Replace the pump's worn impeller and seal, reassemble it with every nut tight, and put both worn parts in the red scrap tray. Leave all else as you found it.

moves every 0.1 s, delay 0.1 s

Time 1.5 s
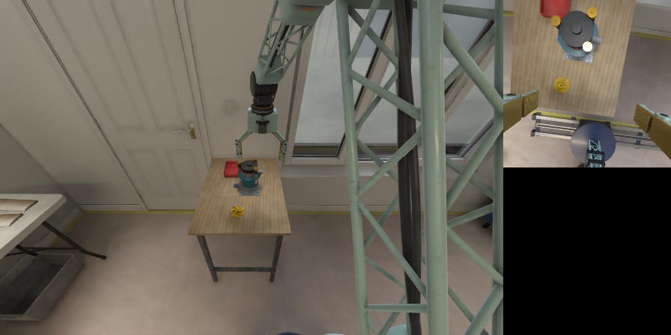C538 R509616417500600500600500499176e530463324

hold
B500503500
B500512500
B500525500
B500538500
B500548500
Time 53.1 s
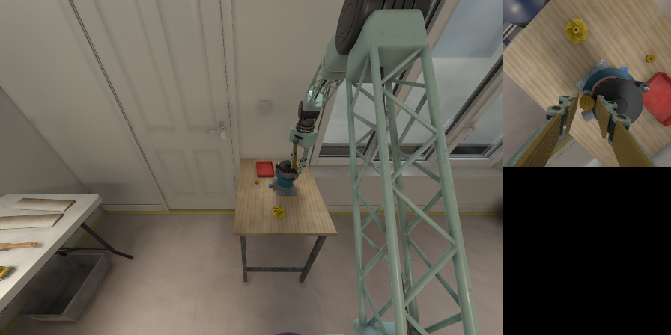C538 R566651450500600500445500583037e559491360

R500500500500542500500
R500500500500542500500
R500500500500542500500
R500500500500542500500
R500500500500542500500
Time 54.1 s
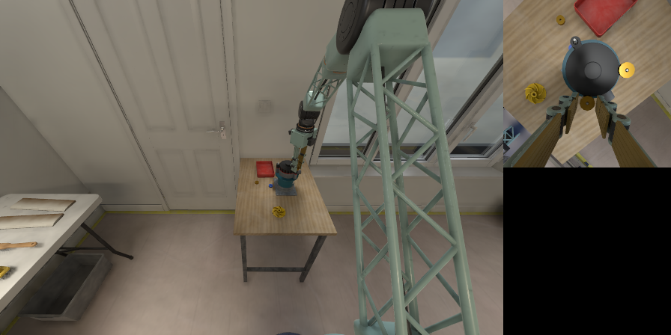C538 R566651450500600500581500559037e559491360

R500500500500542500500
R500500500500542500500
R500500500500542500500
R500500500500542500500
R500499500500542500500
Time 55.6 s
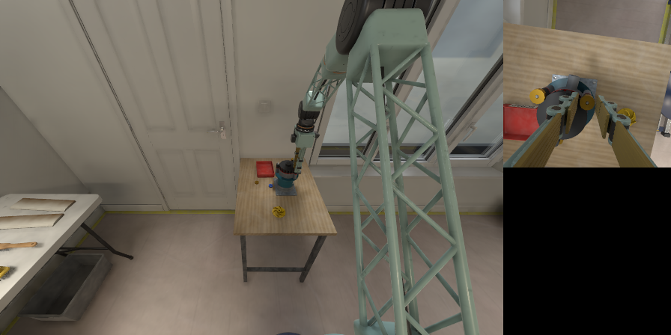C538 R566651450500600500490500400037e559491360

hold
hold
hold
hold
R500500500500494500500
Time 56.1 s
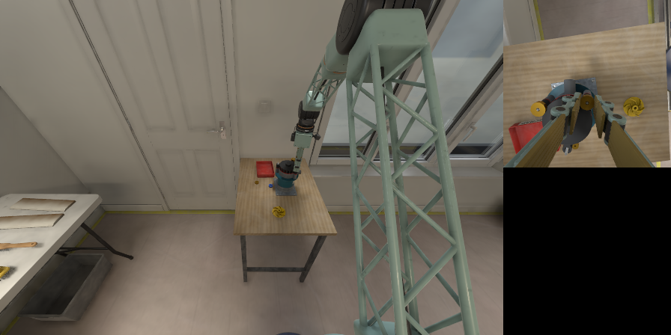C538 R566651450500600500471500404027e559491360

R500500500500479500500
R500500500500465500500
R500500500500459500500
R500500500500458500500
R500500500500458500500
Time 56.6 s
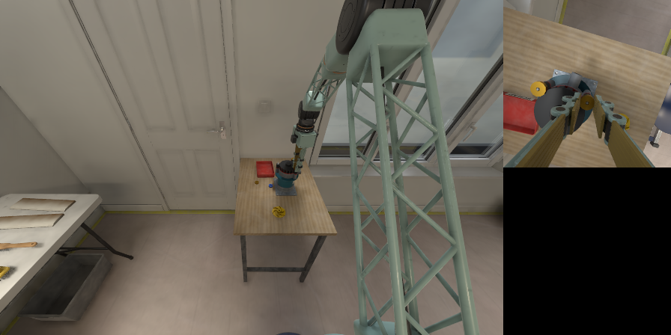C538 R566651450500600500520500402027e559491360

R500500500500458500500
R500500500500458500500
R500500500500458500500
R500500501500458500500
R500500501500457500500
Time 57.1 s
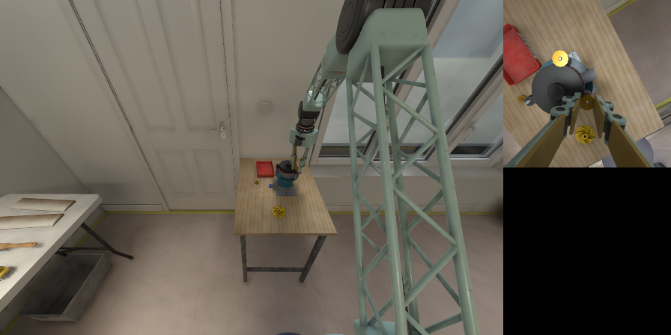C538 R566651450500600500582500443027e559491360

R500500501500457500500
R500500501500458500500
R500500501500458500500
R500500501500458500500
R500500501500458500500
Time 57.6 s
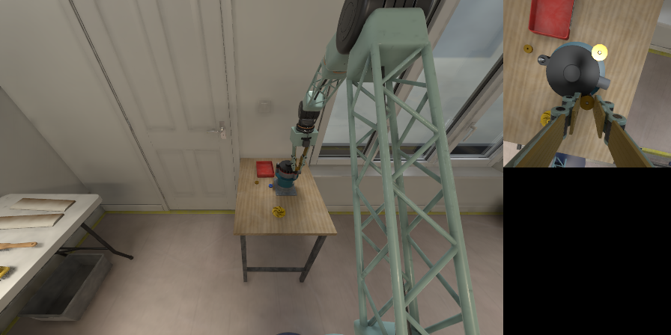C538 R566651450500600500599500516027e559491360

R500500501500458500500
R499500501499458500500
R499500501499457500500
R499500501500457500500
R500500500500458501500
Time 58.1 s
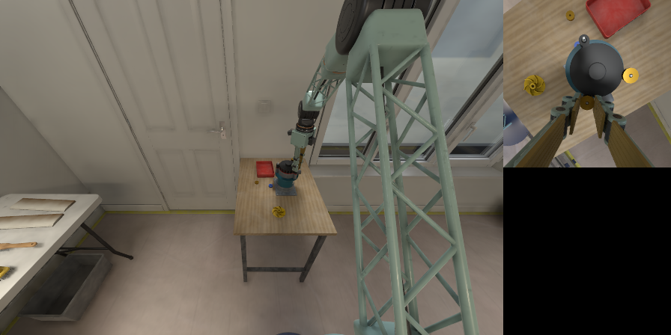C538 R566651450501600500560500580027e559491360

R500500500500458501500
R499500500500458501500
R499500500500458500500
R499500500500458500500
R499500500500457500500
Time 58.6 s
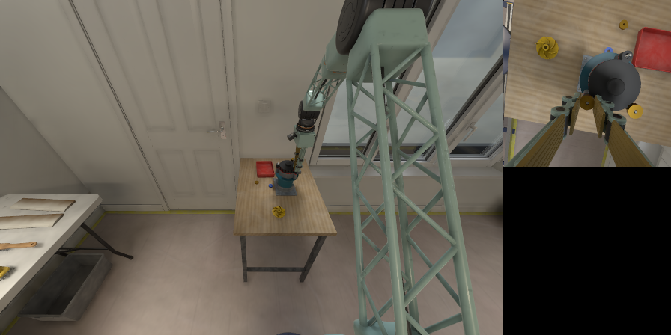C538 R566651450500600500488500599027e559491360

R499500500500457500500
R499500500500458500500
R499500500500458500500
R499500500500458500500
R499500500500458500500
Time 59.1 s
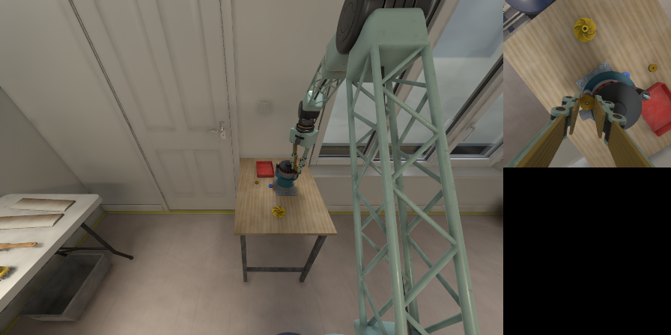C538 R566651450500600500422500563027e559491360

R499500500500465500500
R499500500500481500500
hold
hold
R499500500500501500510
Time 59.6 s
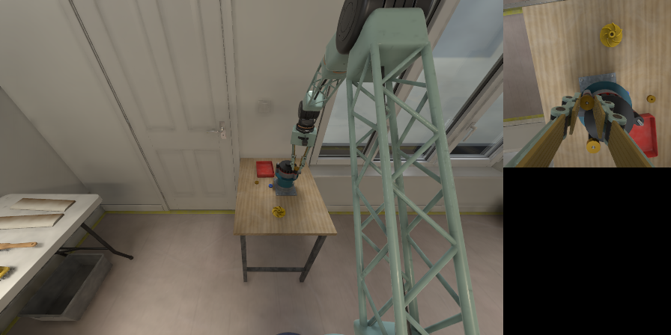C538 R566651450500600500404500528027e559491360

hold
hold
hold
R501500500500502500500
R501500500500515500500
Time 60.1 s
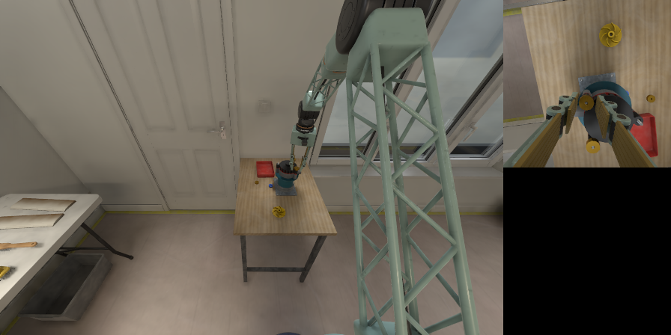C538 R566651450500600500404500529037e559491360

R500500500500531500500
R500500500500541500500
R500500500500543500500
R500500500500542500500
R500500500500542500500
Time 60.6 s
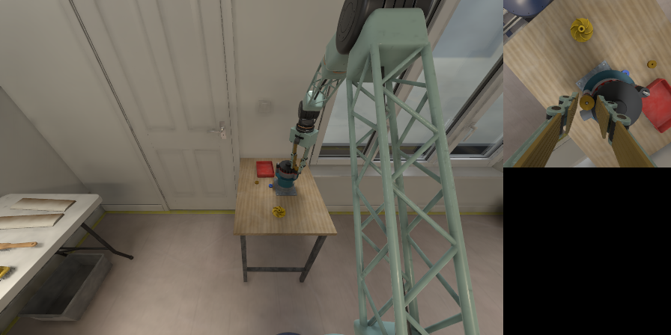C538 R566651450500600500437500578037e559491360

R500500500500542500500
R500500500500542500500
R500500500500542500500
R500500500500542500500
R500500500500542500500
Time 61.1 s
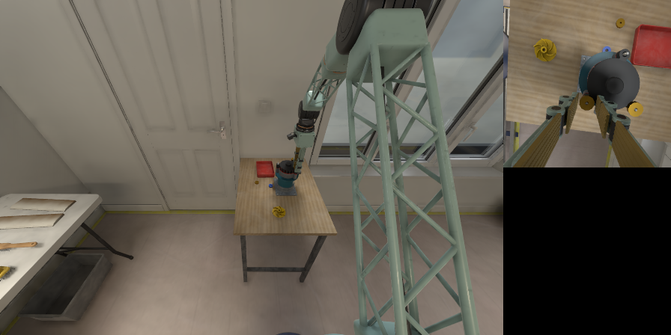C538 R566651450500600500508500600037e559491360

R500500500500543500500
R500500500500542500500
R500500500500542500500
R500500500500542500500
R500500500500542500500
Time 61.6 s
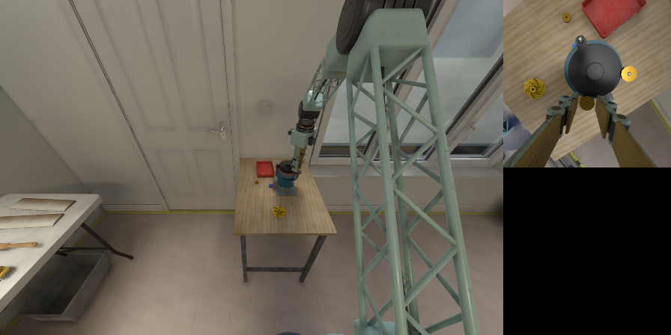C538 R566651450500600500575500566037e559491360

R500500500500542500500
R500500500500542500500
R500500500500542500500
R500500500500543500500
R500500500500542500500
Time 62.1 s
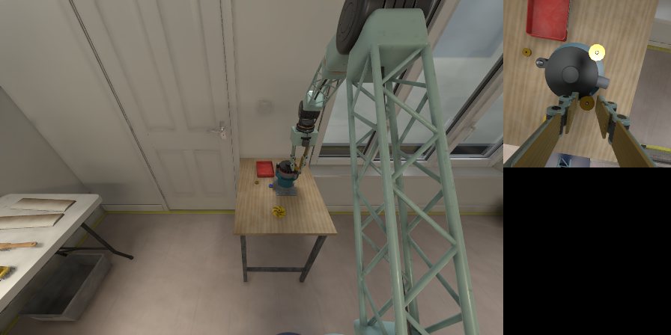C538 R566651450500600500600500496037e559491360

R500500500500542500500
R500500500500542500500
R500500500500542500500
R500500500500542500500
R499500500500542500500
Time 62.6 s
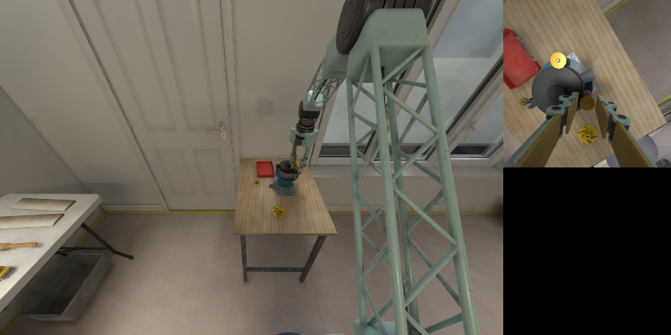C538 R566651450500600500569500428037e559491360

R499500500500542500500
R500500500500542500500
R500500500500542500500
R500500500500542500500
R500500500500539500481
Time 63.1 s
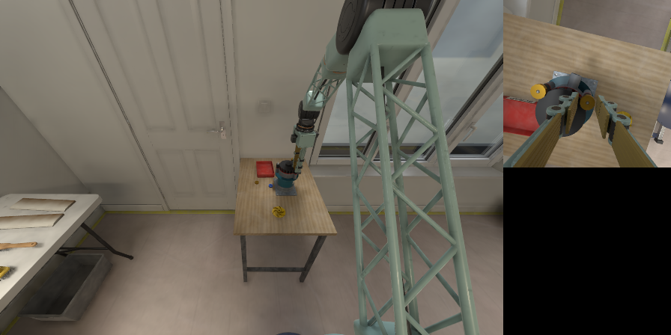C538 R566651450500600500500500400037e559491360

R500500500500524500500
hold
hold
R500500500
hold
R500500500500496500500
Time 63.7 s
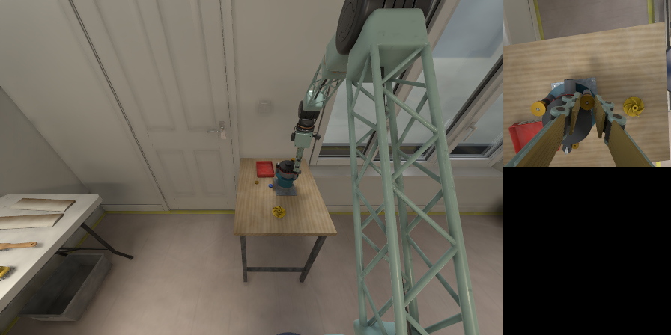C538 R566651450500600500471500404027e559491360

R500500500500481500500
R500500500500466500500
R500500500500458500500
R500500500500457500500
R500500500500457500500
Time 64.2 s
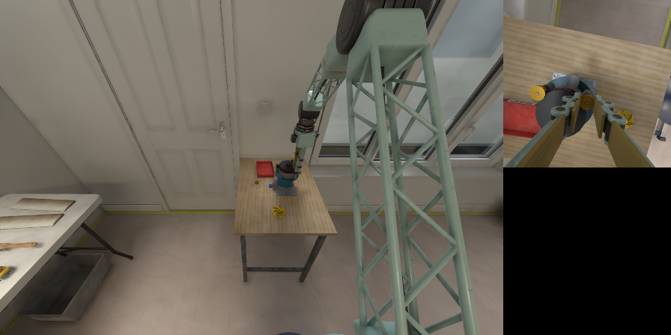C538 R566651450500600500512500401027e559491360

R500500500500457500500
R500500501500457500500
R500500501500458500500
R500500501500458500500
R500500501500457500500
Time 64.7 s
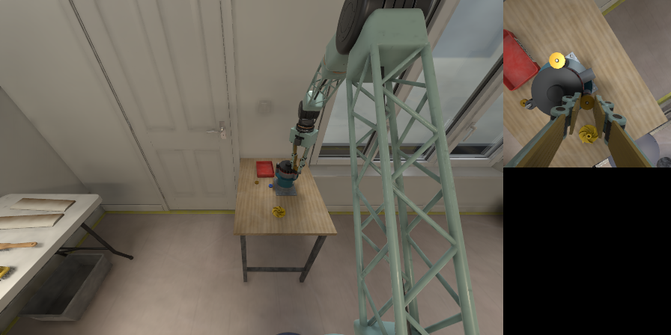C538 R566651450500600500578500437027e559491360

R500500501500457500500
R500500501500457500500
R500500501500457500500
R500499501500457500500
R499499501500458500500
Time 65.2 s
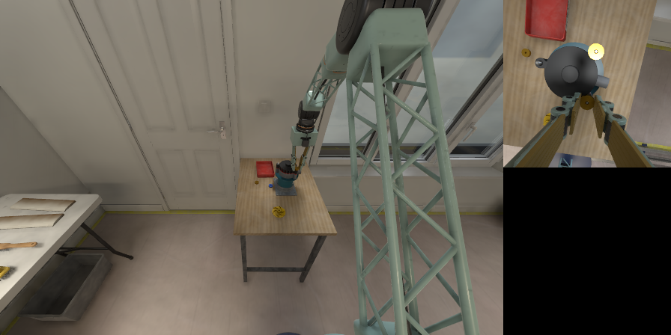C538 R566651450500600500600500510027e559491360

R499499501500458500500
R499499501500457500500
R499499501500457500500
R499499501500457500500
R499499501500457500500
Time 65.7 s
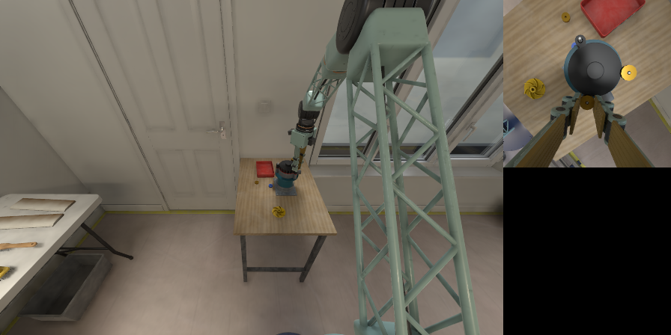C538 R566651450500600500565500576027e559490359

R499499501500457500500
R499499501500457500500
R499499501499457500500
R499499500499457500500
R499499500500457500500
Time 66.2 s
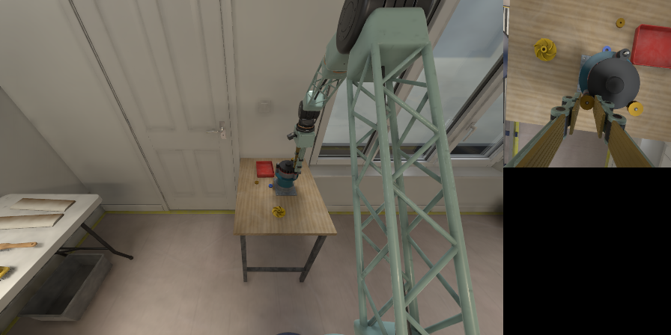C538 R566651450500600500493500600027e559490360

R499499500500458500500
R499499500499458500500
R499499500499457500500
R499500500500457501500
R499499500500465501500
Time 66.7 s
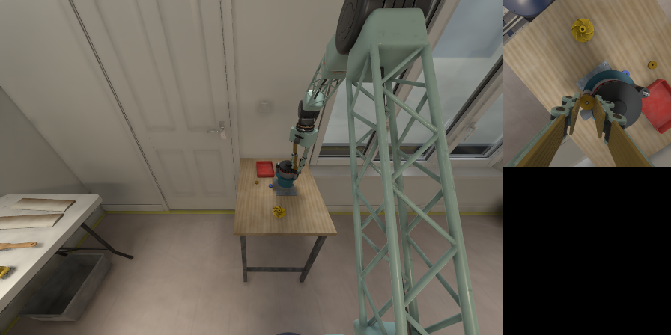C538 R566650450501600500425501566027e559491360

R500497500500481500500
R499496500500495500500
hold
hold
R500500500
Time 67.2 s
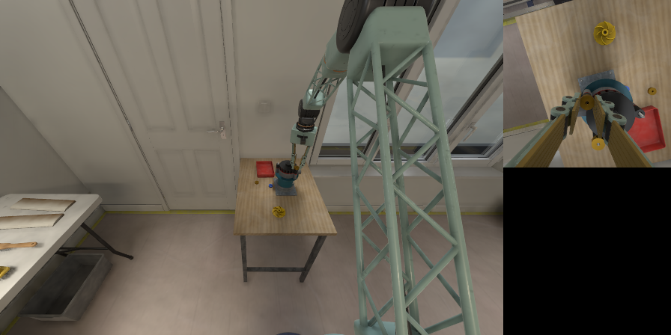C538 R566649450500600500408500539027e558490359

hold
R500496500
R500486500
R502478496500507500500
R508476489500521500500
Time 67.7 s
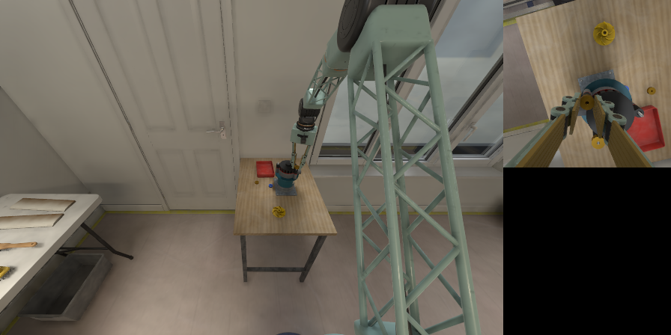C538 R566647450500600500408500540027e559489358

R516482481500534500500
R523490472499539501500
R526500468499540501500
R525507469499540500500
R523511472499540499500
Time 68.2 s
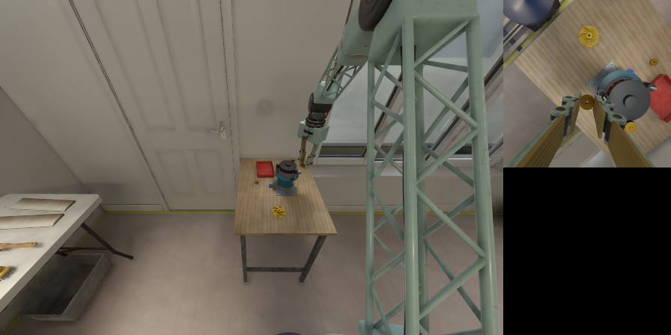C538 R574640440499600501443499582027e563480349

R520515475498540499500
R517520479498540499500
R513525484499540499500
R510530487499540499500
R507534491500540500500
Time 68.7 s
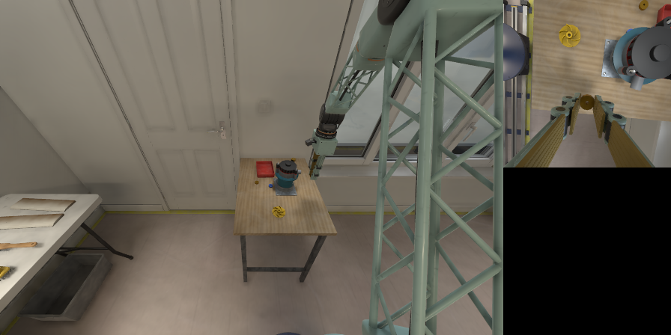C538 R584649427500600500512500599027e569479347

R505538494500540500500
R502542497500540500500
R500545499500540499500
R500546500500540499500
R500546500501540499500
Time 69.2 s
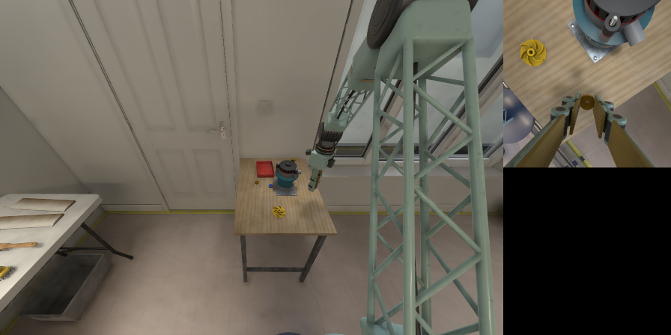C538 R586669424500600499575501566027e573490357

R500546500501540500500
R500543499501536500500
R500538500501528500500
R500531500501518500500
R500522500501509499500
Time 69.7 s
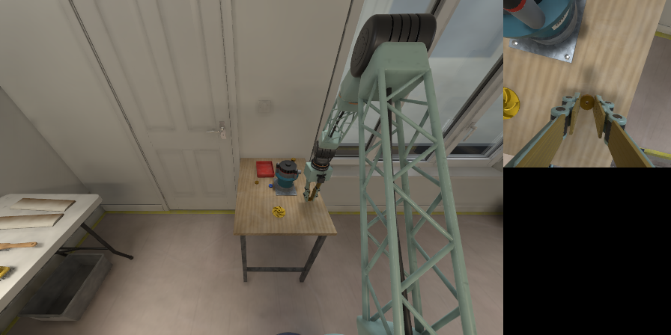C538 R586692424500600499600500507027e575505369

R500513500
R499505500
hold
hold
hold
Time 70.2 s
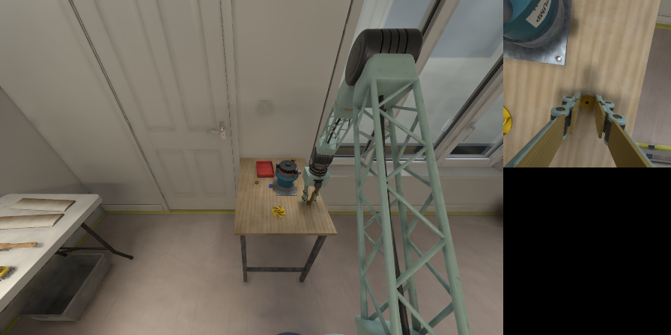C538 R586699424501600500600499499027e575509372

hold
hold
R501500500
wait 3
R500500500500500500517
hold
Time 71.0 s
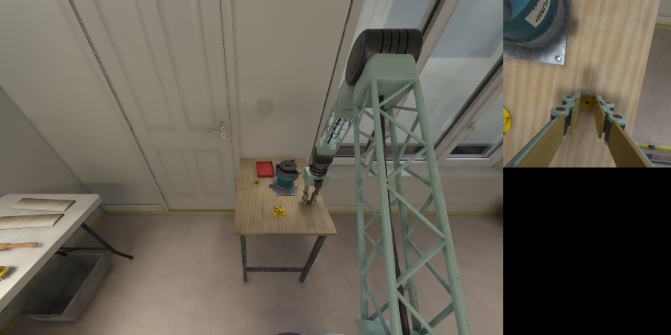C538 R586699424500600500600500499027e576509372

hold
hold
R500498500
R500487500
R500472500500501500500
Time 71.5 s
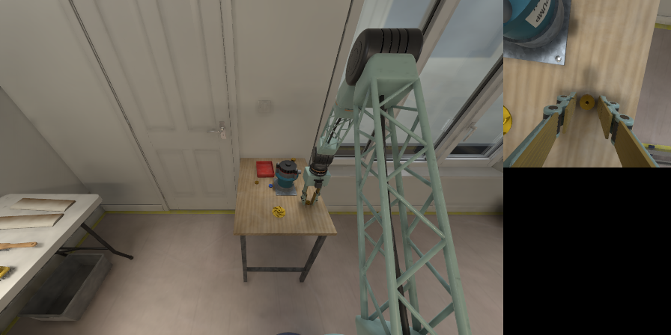C538 R586698424500600500600500499044e576509372

R500457500500511500500
R500449500500524500500
R500446500499534501500
R500445500499538501500
R500447501499540501500
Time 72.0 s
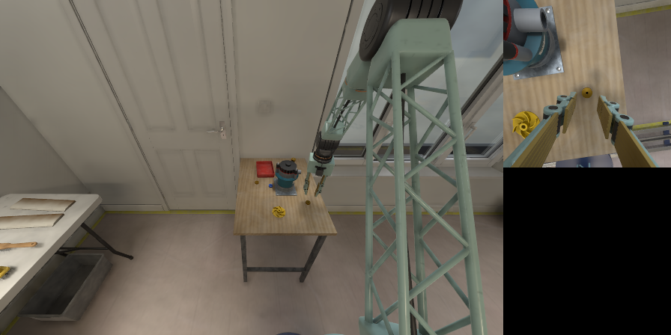C538 R587675424500600501593500463044e573494361

R499449502499541500500
R497454507499541500500
R495459513499540500500
R492466518499540501500
R491473524499540501500
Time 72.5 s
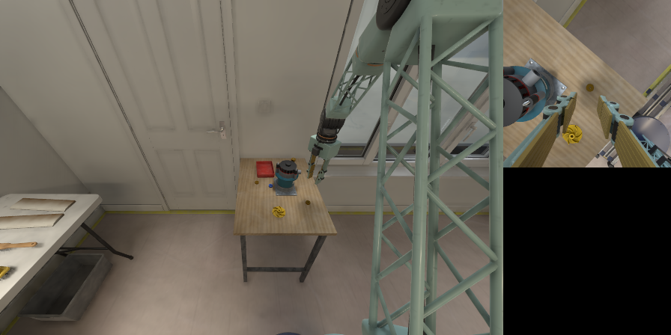C538 R585650428501600501545501411044e570481348

R488480531499540500500
R486485537500540500500
R483491542500540500500
R482496544500539500500
R481501548501538500500
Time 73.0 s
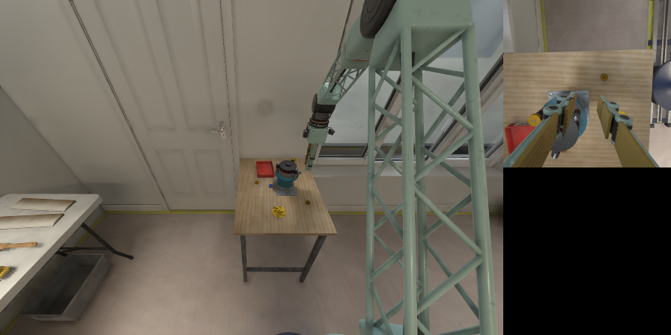C538 R578641445500600499475499403044e565484352

R480502548501538500500
R480502549502539500500
R480503550502539500500
R483509541502536500500
R489517527502531500500
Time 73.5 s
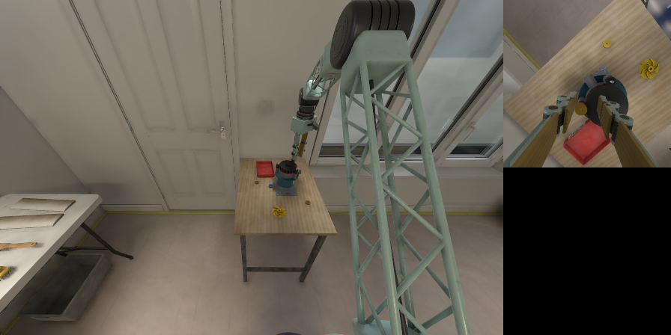C538 R569641470500600498419499441044e560498366

R495516513502520500500
R498508505503509500500
R500502501
hold
hold
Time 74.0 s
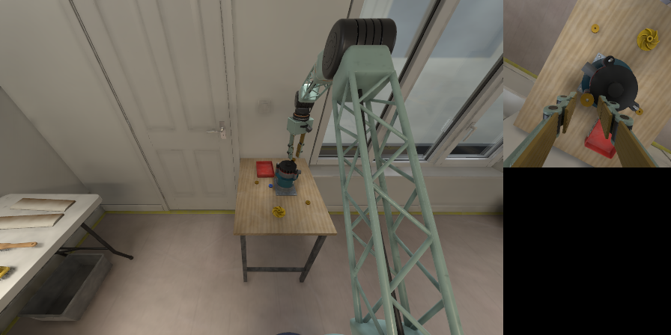C538 R567646475501600500407501463044e559505372

hold
R500508500
R499515500
R499516500
R500509500500500501474
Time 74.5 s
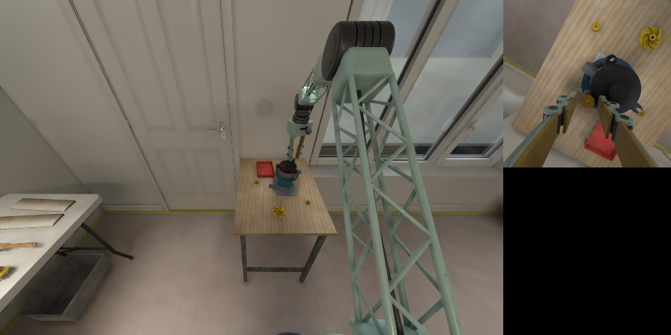C538 R566650474500600500407500463044e559506372

hold
R500501500500500500500
R499500500
hold
hold
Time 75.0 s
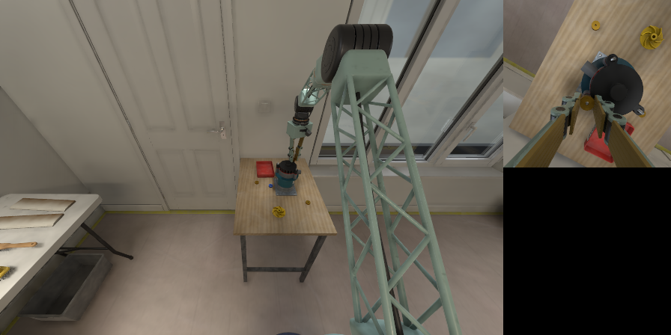C538 R566651475500600500407500463027e559507373

R500500500500497500500
R500500500500483500500
R500500500500467500500
R500500500500459500500
R500500500500457500500
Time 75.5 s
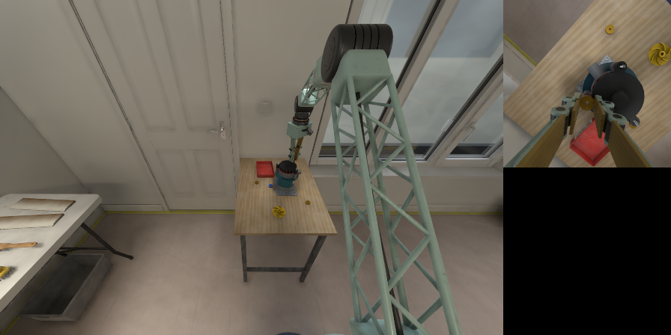C538 R566651475500600500423500436027e559507373

R500500500500457500500
R500500500500457500500
R500500500500458500500
R500500500500458500500
R500500500500457500500
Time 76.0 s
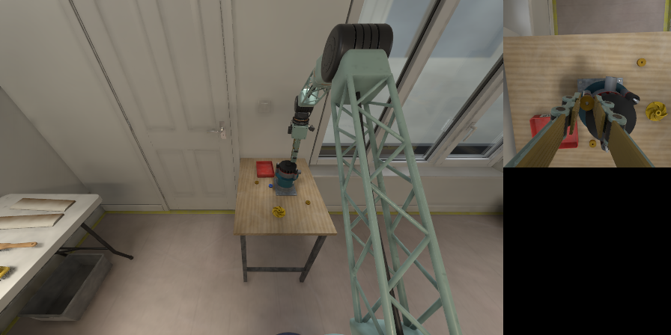C538 R566651475500600500489500401027e559507373

R500500500500457500500
R500500500500458500500
R500500500500458500500
R500500500500457500500
R500500500500457500500
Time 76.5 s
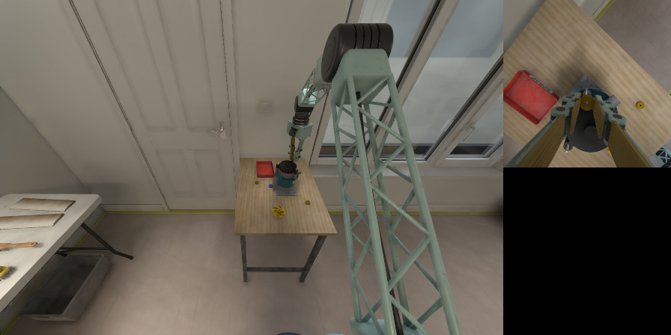C538 R566651475500600500562500421027e559507373

R500500500500457500500
R500500500500458500500
R500500500500458500500
R500500500500457500500
R500500500500457500500
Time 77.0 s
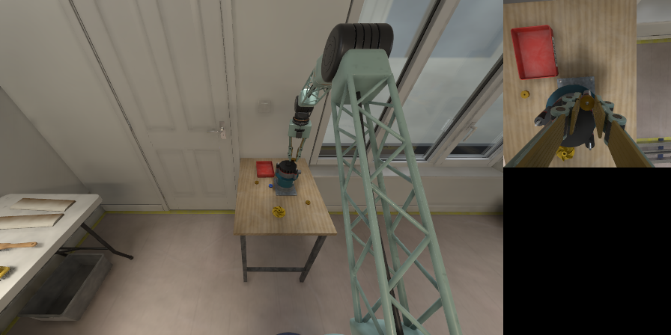C538 R566651475500600500599500487027e559507373

R500500500500457500500
R500500500500457500500
R500500500500458500500
R500500500500458500500
R500500500500457500500
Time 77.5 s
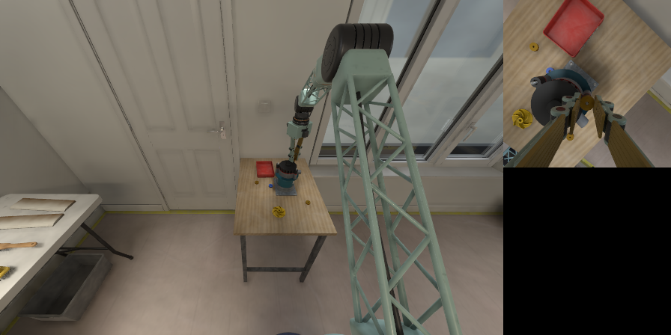C538 R566651475500600500580500560027e559507373

R500500500500457500500
R500500500500458500500
R500500500500458500500
R500500500500457500500
R500500500500457500500
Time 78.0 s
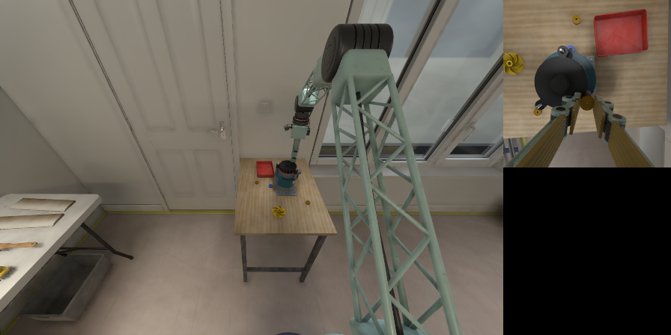C538 R566651475500600500516500599027e559507373

R500500500500457500500
R500500500500458500500
R500500500500458500500
R500500500500457500500
R500500500500457500500
